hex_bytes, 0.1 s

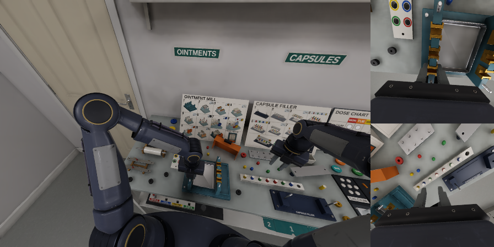R 413 532 287, 0 100 0, 76 0 -65, 30. L 27 621 275, 0 100 0, 98 0 -18, 23. Base. Camera 706, 0 69 72, 100 0 0

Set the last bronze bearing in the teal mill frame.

800800800800800800BAD7FF803806800800800A83800800800
